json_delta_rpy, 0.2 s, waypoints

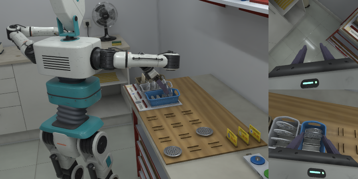R 455 -368 917, 34 -42 -84, -78 -62 0, 84. L 489 290 1040, 42 0 -91, 0 -100 0, 60. Base. Camera -1221 -1027 1665, 82 43 -38, 44 -90 -7

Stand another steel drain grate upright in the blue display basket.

{"right": {"position": {"x": -2.7, "y": 0.9, "z": -24.0}, "rotation": {"roll": 0.0, "pitch": 0.4, "yaw": 0.0}, "grip": 0.57}, "left": {"position": {"x": 0.0, "y": 0.7, "z": -0.1}, "rotation": {"roll": 0.1, "pitch": -0.5, "yaw": 0.0}}}
